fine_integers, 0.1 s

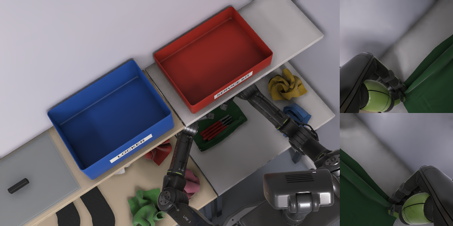R 615 -180 20, 0 0 -100, 98 18 0, 0, tips 14 40 125, 20 53 126, 4 52 126, -13 47 122, -28 49 109. L 613 24 19, -1 0 -100, -98 18 1, 0, tips 15 -39 125, 23 -51 126, 3 -47 125, -12 -47 122, -28 -49 109. Base. Camera -57 321 1932, 36 -13 -92, -55 -83 -10
61496,-17964,2031,20157,24079,-46,0,1369,3988,12519,1978,5291,12630,367,5152,12593,-1252,4725,12178,-2794,4886,10923,61319,2441,1910,20031,-24141,-147,0,1545,-3915,12537,2262,-5136,12603,258,-4734,12478,-1249,-4720,12186,-2758,-4879,10921,0,0,0

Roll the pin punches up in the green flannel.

61497,-17996,1795,20161,24078,-49,0,1766,6951,11170,1949,3429,11825,462,4255,12139,-1251,4795,12177,-2782,4959,10922,61326,2406,1782,20029,-24146,-157,27,1796,-6905,11188,1895,-3304,11784,428,-4104,12123,-1248,-4740,12185,-2773,-4900,10919,1,-10,-1
